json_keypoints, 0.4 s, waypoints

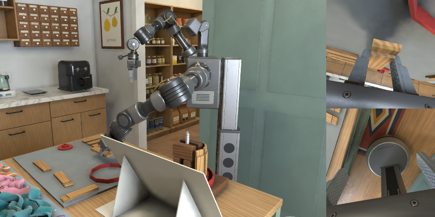R 453 -13 354, 0 0 -100, 0 -100 0, 110. L 497 442 64, 53 -46 -71, 61 79 -7, 33. Base. Camera 73 1655 563, 12 -97 -22, -99 -12 0
{"right": {"points": [452.9, -13.0, 473.7, 453.2, 52.0, 353.8, 453.3, -78.0, 353.7]}, "left": {"points": [434.3, 497.4, 149.0, 513.5, 462.6, 61.7, 481.4, 420.7, 65.4]}, "base": [0.0, 0.0, 0.000]}

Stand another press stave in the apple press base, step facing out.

{"right": {"points": [452.6, -12.6, 473.8, 453.0, 52.3, 353.8, 453.1, -77.7, 353.9]}, "left": {"points": [366.4, 563.5, 189.8, 422.4, 510.0, 97.6, 416.5, 492.9, 106.1]}, "base": [0.1, 0.0, 0.000]}
